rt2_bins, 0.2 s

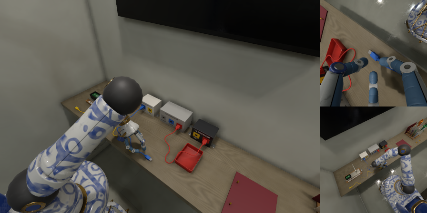R 418 -25 66, 1 -61 -79, -1 79 -61, 27, tips 0 -21 147, 19 11 147, -19 11 147. Base. Camera 127 -352 705, 61 45 -65, 62 -79 2

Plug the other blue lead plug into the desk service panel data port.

0 130 119 116 128 128 131 206 128 128 128 128 128 128 128 128 128 128 128 128
